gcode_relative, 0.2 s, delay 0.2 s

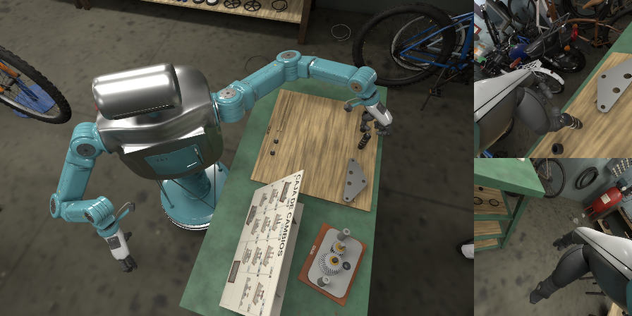R 425 -226 17, -10 0 -100, 100 0 -10, 96, tips 15 -12 123, 21 106 124, 4 106 125. L 284 730 144, 3 1 -100, -74 -67 -3, 11, tips 17 -29 106, 18 -66 108, 7 -44 74. Base. Camera 741 138 1026, -49 8 -87, 26 96 -6

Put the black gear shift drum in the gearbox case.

T2 G91 G1 X-2.4 Y2.8 Z-1.9 A0.3 B0.2 C0.1 S10.7
